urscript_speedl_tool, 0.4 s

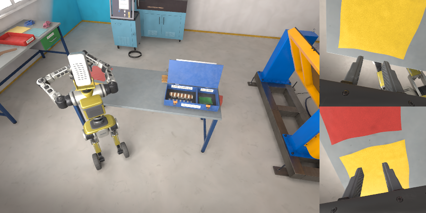R -771 1204 1665, 0 100 0, 99 0 -17, 40. L -819 1214 1435, 0 100 0, 99 0 -16, 40. Base. Camera 1386, 2 73 68, 100 -2 0

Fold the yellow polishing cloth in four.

speedl(in_tool([-0.014, -0.001, 0.073, -0.01, 0.00, 0.00]), a=5) # right
rq_move(163) # right
speedl(in_tool([-0.006, 0.006, 0.067, -0.01, -0.01, 0.00]), a=5) # left
rq_move(163) # left
set_base([0.000, 0.000, 0.000])
